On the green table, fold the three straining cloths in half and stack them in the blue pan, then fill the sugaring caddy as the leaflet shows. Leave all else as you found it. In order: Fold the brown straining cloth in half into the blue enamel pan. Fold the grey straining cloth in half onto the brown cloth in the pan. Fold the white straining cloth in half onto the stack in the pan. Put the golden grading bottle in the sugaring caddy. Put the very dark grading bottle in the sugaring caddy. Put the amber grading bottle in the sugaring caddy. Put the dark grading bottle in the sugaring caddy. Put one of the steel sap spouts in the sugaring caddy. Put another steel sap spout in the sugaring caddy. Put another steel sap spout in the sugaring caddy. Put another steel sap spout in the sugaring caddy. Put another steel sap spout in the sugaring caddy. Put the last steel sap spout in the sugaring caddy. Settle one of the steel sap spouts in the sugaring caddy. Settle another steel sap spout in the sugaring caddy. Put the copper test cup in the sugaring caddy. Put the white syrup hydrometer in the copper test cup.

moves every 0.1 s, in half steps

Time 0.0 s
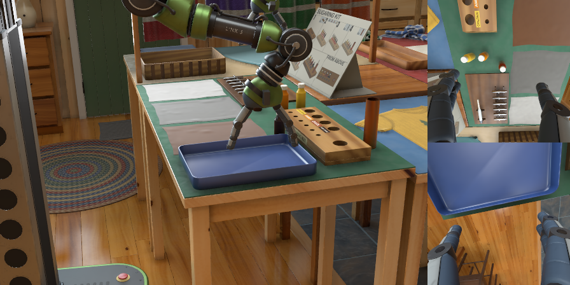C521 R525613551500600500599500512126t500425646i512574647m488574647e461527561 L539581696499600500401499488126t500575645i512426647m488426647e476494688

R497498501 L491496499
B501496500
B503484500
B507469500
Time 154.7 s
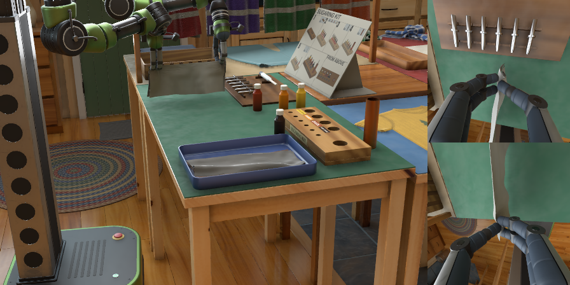C521 R445609734493595530521531407000t500496642i512506644m488507644e393564636 L504609748497599513523514404000t500505642i512492644m488492645e416556747

B506443500
B507438500
B507434500
B508431500
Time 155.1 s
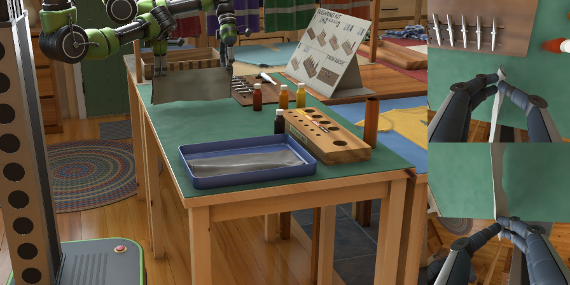C521 R451609707493595530521531407000t500496642i512506644m488507644e399564611 L510609721497599513523514404000t500505642i512492644m488492645e422556723

B508428499
B509425499
R498498499 B508424500
B508424500
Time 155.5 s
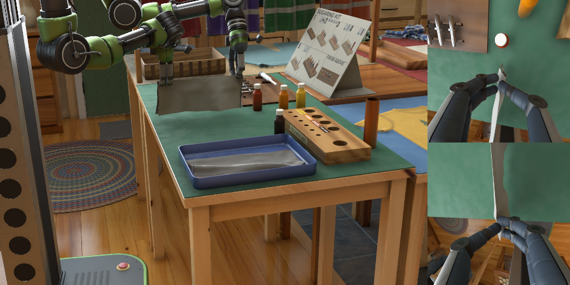C521 R458609677493595530521531407000t500496642i512506644m488507644e406564582 L517609691497599513523514404000t500505642i512492644m488492645e429556693

B508425500
B509426500
B508427500
B508429499
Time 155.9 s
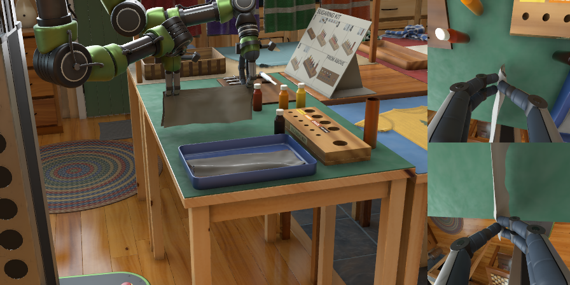C521 R466609647493595530521531407000t500496642i512506644m488507644e413564552 L524609661497599514523514404000t500505642i512492644m488492645e436556663

B507433499
B507437500
B506442500
B506447500
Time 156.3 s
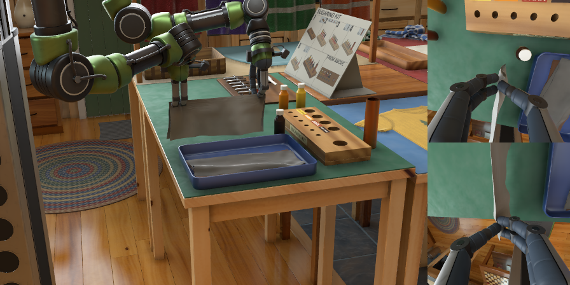C521 R471609624493595530521531407000t500496642i512506644m488507644e419564526 L530609637497599514523514404000t500505642i512492644m488492645e442556637

B506453500
B505459500
B504465500
B503472500
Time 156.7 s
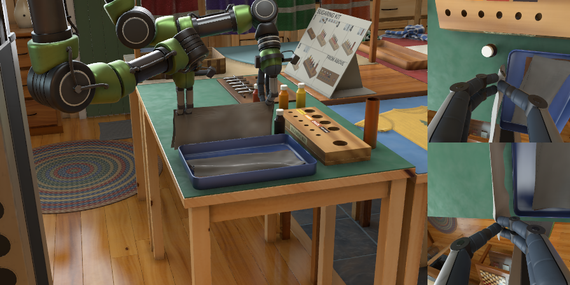C521 R476609604493595530521531407000t500496642i512506644m488507644e424564509 L535609617497599514523514404000t500505642i512492644m488492645e446556620

B502480500
B501488500
hold
hold
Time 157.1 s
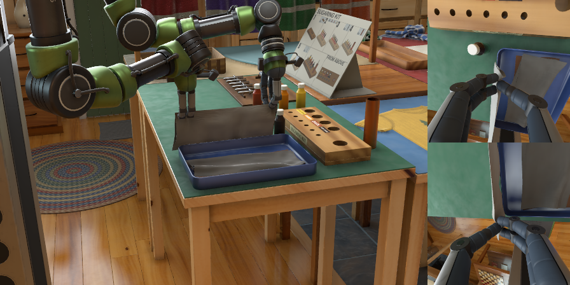C521 R477609598493595530521531407000t500496642i512506644m488507644e425564503 L536609611497599514523514404000t500505642i512492644m488492645e447556614

hold
hold
hold
hold
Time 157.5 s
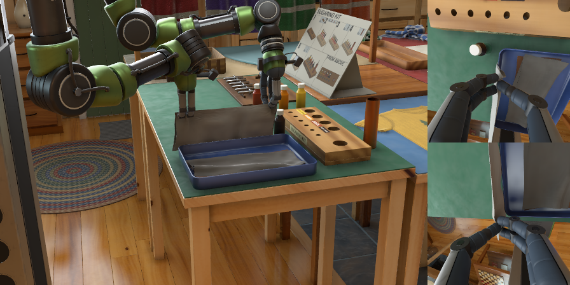C521 R477609599493595530521531407000t500496642i512506644m488507644e425564503 L536609613497599513523514404000t500505642i512492644m488492645e447556614

R505500493 L503500495
R510502492 L510502492502500501500
R518506488 L517506490504500501500
R523510484 L523508484506500502500
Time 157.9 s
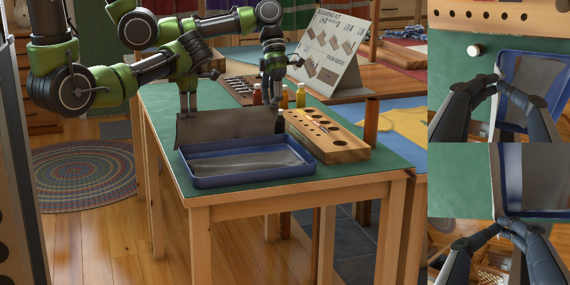C521 R478609598493595530521531407000t500496642i512506644m488507644e425564503 L537609612497599514523514404000t500505642i512492644m488492645e449555614

R524512480 L524510480506500502500
R523514477 L524510475506500502500
R520514475 L521512476
R517514473 L519512476504500501500
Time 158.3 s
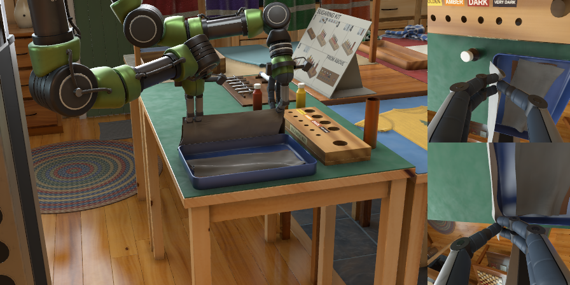C521 R483611595493595530521531407000t500496642i512506644m488507644e426564504 L541611608496598517523518404000t500505642i512492644m488492645e453553612

R514514473498498499500 L515514474504500501500
R512516472 L512514472
R510518471 L512516469
R509518470498500499500 L512516469503500499500
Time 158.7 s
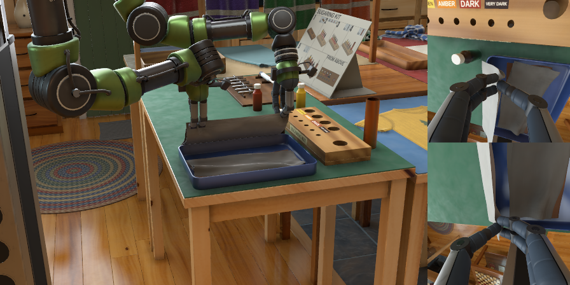C521 R485614591493595530522530407000t500496642i512506644m488507644e425564503 L544613604495598519522520405000t500505642i512492644m488492645e456552611

R507518468 L510518468
R509518470498500499500 L509518470503500499500
R506520470 L506520470503500499500
R505522472497500501500 L505522472503500499500
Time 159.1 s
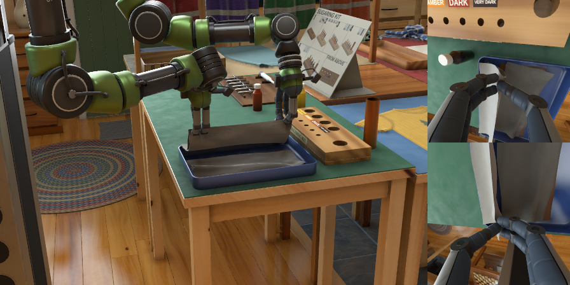C521 R486617586493595529522530407000t500496642i512506644m488507644e424564502 L545617600495598521522521405000t500505642i512492644m488492645e458551609

R504524473 L505522472504500501500
R504524473 L504524473504500501500
R504524473498500499500 L507524473504500501500
R504524473 L505524475504500501500
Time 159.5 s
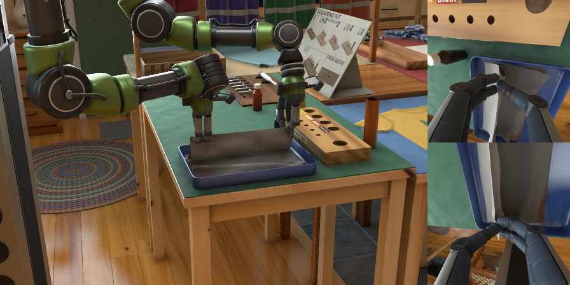C521 R487621582493596528522529407000t500496642i512506644m488507644e424564502 L546621596494597523522524405000t500505642i512491644m488492645e460549607

R504526473497500498500 L507524473504500501500
R504524473 L504524473504500501500
R504524473 L504524473
R504524473 L505522475
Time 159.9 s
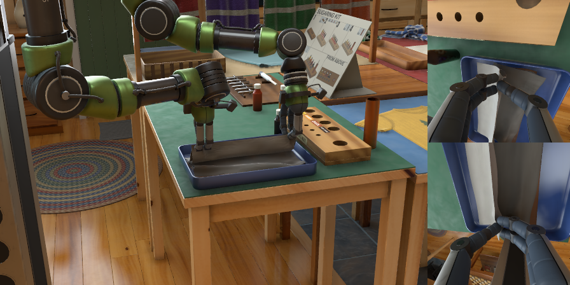C521 R488624578494596527522528406000t500496642i512506644m488507644e423564501 L547624592494597525522526406000t500505642i512492644m488492645e462548604

R504524473498500499500 L504522473
R505524475 L504522473
R505524475 L505522472
R504522473497500501500 L507522473
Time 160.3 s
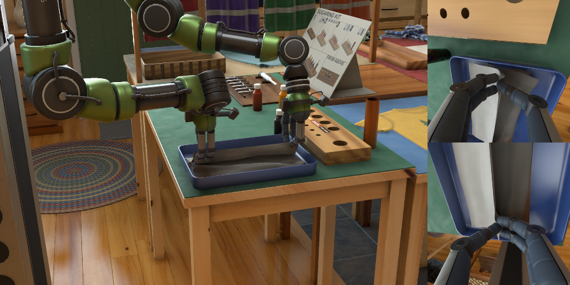C521 R489628574494596526522527406000t500496642i512506644m488507644e422564501 L548628588494597525522526406000t500505642i512492644m488492645e465545602

R505520472 L505520472
R505518472 L506518470
R505516472 L505516472
R504514473 L505512475
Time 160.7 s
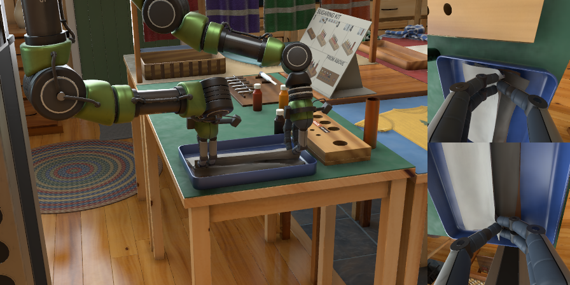C521 R490632569493597525522526406000t500496642i512506644m488507644e422564501 L549632583494597525522526406000t500505642i512492644m488492645e469542600

R503510478 L503508478
R501508484 L501506484
R500504490
hold
